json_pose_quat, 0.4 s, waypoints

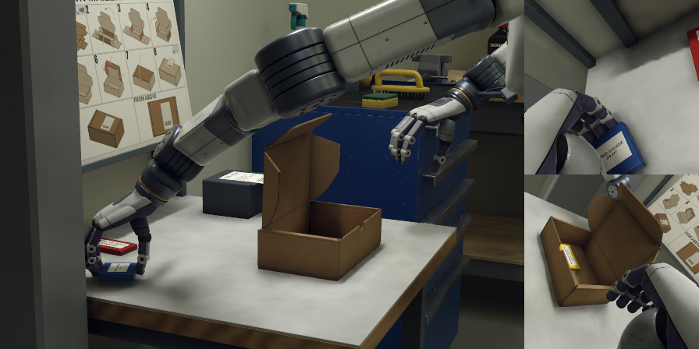R 321 -199 146, 21 23 -95, 63 72 31, 61, tips 15 9 125, 21 85 126, 4 84 125, -12 85 122, -27 87 110. L 697 275 24, 2 1 -100, -93 -37 -2, 52, tips 16 -13 125, 21 -79 125, 4 -79 126, -13 -78 122, -27 -76 109. Base. Camera -64 1410 477, 40 -89 -22, -91 -41 1
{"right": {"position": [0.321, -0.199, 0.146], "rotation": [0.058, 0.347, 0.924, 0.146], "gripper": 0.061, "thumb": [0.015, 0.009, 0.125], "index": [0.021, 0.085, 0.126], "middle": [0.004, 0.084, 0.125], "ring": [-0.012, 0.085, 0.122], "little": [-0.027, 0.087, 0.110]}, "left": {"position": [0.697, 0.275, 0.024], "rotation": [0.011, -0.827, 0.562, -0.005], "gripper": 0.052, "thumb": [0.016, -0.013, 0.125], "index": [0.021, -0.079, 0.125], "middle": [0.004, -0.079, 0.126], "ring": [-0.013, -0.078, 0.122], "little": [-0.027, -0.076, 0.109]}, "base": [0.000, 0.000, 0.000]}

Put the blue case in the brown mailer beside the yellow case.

{"right": {"position": [0.320, -0.198, 0.146]}, "left": {"position": [0.658, 0.265, 0.072], "rotation": [0.013, -0.827, 0.562, -0.006], "gripper": 0.037, "thumb": [0.016, -0.026, 0.123], "index": [0.021, -0.074, 0.125], "middle": [0.004, -0.076, 0.125], "ring": [-0.012, -0.076, 0.121]}}
